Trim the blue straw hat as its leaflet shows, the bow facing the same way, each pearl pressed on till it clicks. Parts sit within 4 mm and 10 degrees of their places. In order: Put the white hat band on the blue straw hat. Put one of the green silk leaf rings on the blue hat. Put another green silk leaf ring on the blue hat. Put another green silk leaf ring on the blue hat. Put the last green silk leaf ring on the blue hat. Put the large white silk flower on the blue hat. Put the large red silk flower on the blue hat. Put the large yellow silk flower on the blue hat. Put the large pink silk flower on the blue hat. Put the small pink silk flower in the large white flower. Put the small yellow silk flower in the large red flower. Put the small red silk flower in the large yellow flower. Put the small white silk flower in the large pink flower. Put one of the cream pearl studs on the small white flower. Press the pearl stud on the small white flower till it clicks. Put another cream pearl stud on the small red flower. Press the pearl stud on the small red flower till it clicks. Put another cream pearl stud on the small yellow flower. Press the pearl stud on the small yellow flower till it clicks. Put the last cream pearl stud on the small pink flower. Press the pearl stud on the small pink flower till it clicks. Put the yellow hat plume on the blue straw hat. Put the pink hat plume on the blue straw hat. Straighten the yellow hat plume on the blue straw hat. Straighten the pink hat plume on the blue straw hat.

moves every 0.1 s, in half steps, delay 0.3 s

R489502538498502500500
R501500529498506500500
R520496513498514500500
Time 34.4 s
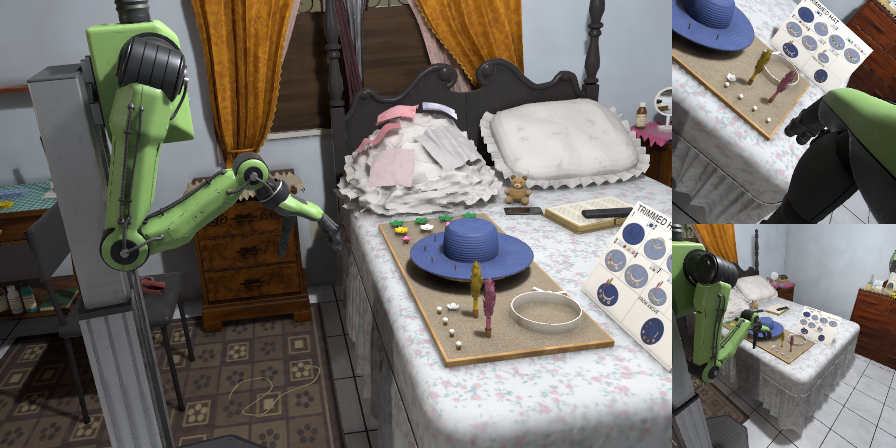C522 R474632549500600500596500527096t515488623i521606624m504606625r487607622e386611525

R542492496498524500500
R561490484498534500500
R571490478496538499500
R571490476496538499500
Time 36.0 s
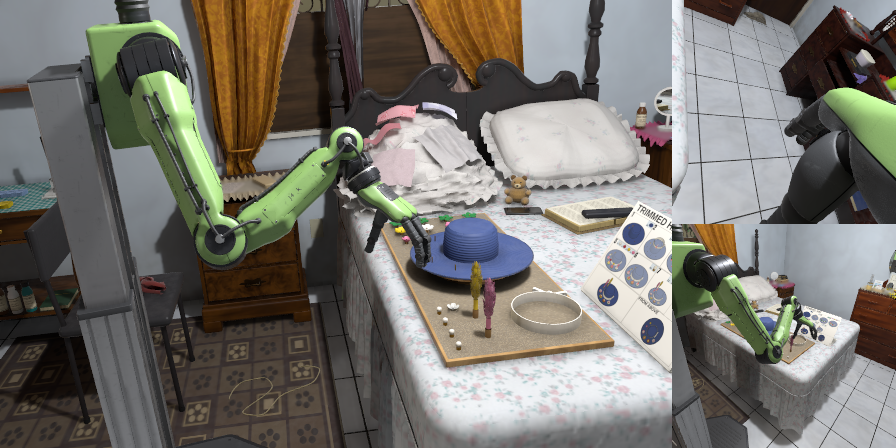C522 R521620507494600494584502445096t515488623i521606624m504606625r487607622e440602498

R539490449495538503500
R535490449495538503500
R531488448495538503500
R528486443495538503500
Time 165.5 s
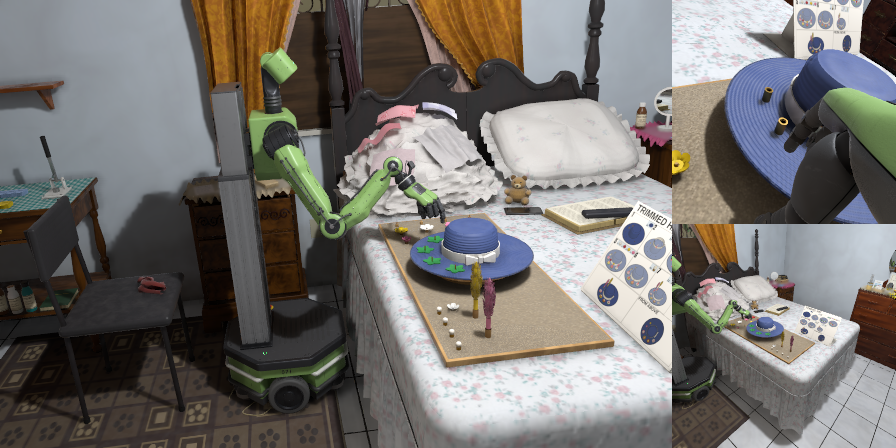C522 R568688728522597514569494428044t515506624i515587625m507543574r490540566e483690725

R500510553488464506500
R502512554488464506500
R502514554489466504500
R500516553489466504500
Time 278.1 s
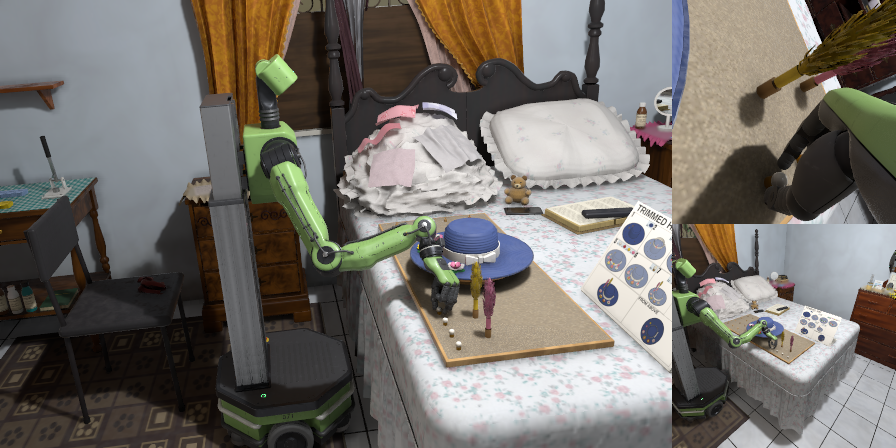C522 R556711613474595480562500421008t515531624i515565625m506544574r490540566e481681637

Ri500496500
Ri500495500
Rt500503499i500498499
Rt501508498i501495498m500500498r500500498
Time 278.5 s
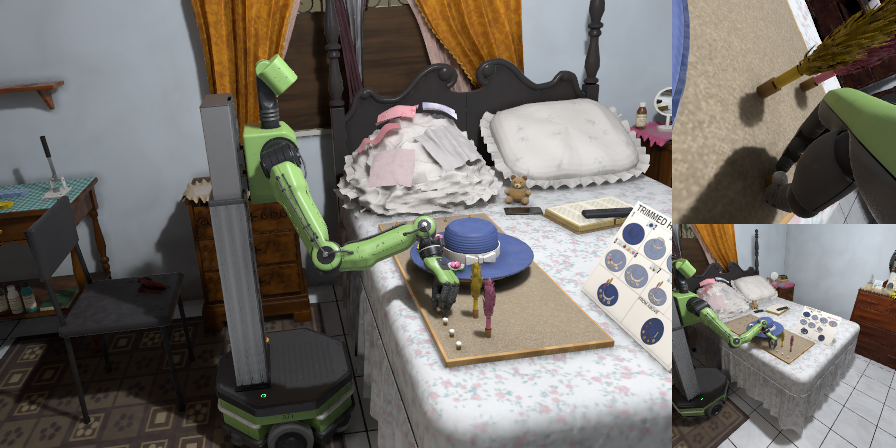C522 R556711613474595480562500421005t515532624i516560625m506544574r490540566e481681637

Rt501506499i501497499m500500497r500500497
hold
Ri500496499m500500497r500500497
Rm500500497
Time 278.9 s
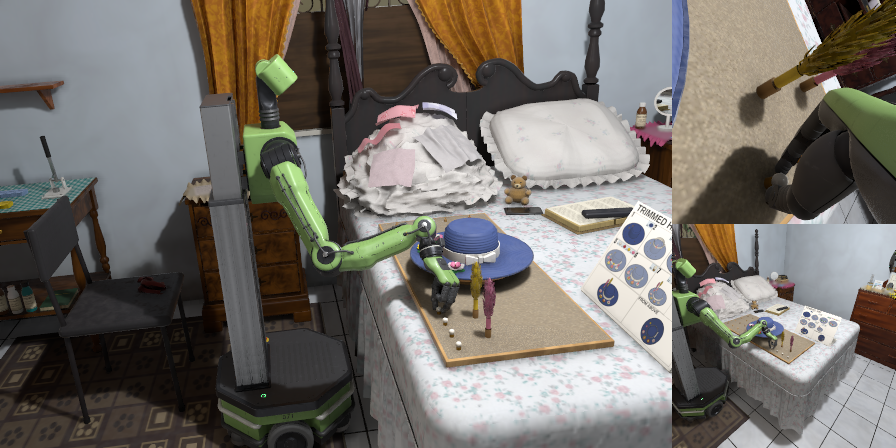C522 R556711613474595480562500421004t515532624i516558625m506544574r490540566e481681637

Rt500505499i500494498m500500497r500501498
Ri501494498m500500497r500501498
Rt500506498
Rm500500498r500501498
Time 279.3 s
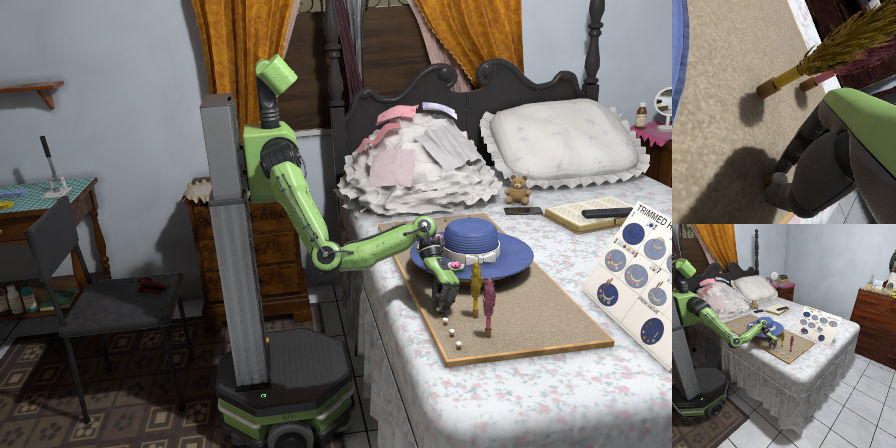C522 R556711613474595480562500421004t515533624i516559625m506544570r490540562e481681637

Rt501507498
hold
Ri501494498m500500499r500500499
hold
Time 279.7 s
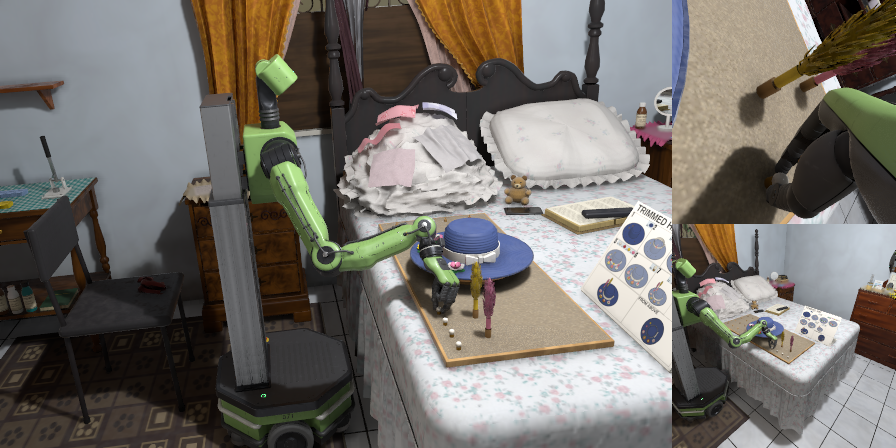C522 R556711613474595480562500421003t515533624i516558625m506544568r490541560e481681637

Rm500500498
R501500502t501508498i501493498
R501480504500502500500r500501499
R503456513
R510444537500488500500m500500499
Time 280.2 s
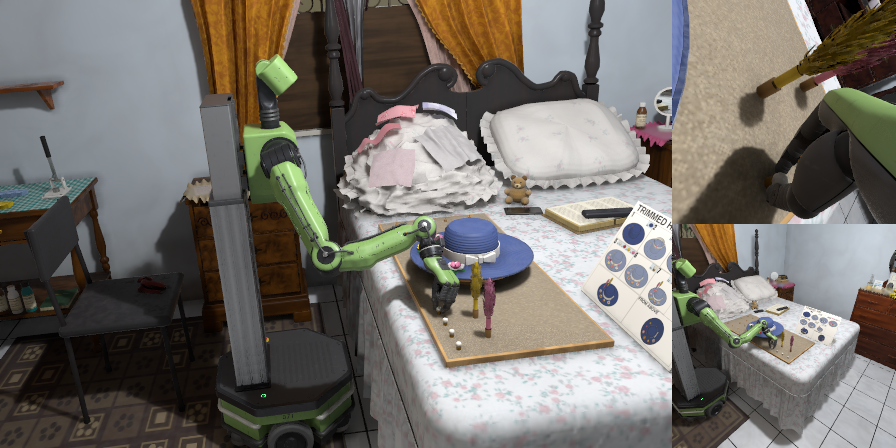C522 R556711613474595480562500421003t515533624i516558625m507544566r490542558e481681637

R514448565500474500500i501492497r500500499
R515452577500464500500t501508498m500501499
R513456577500462500500
R511464576500462500500t501510497i501491497m500501499
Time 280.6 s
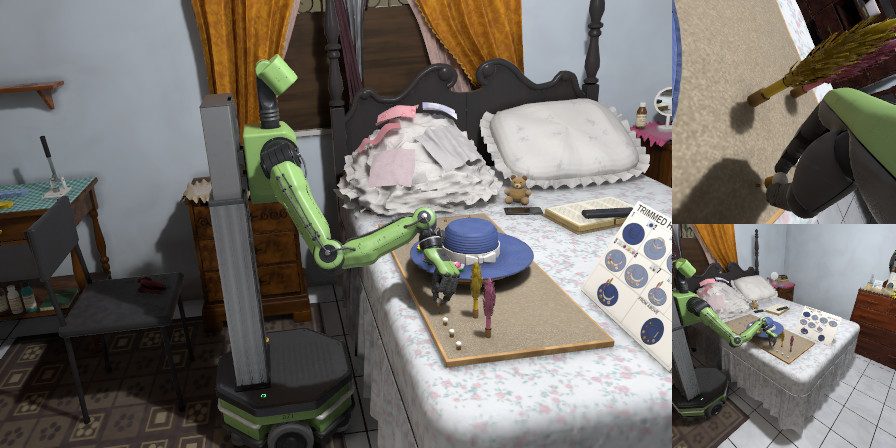C522 R557703616475595480563500422003t515533624i516558625m507544565r490543557e483680637

R507468576498462500500r500501499
R503472577498462500500m500500499
R501476576498462500500
R496482577499464498500
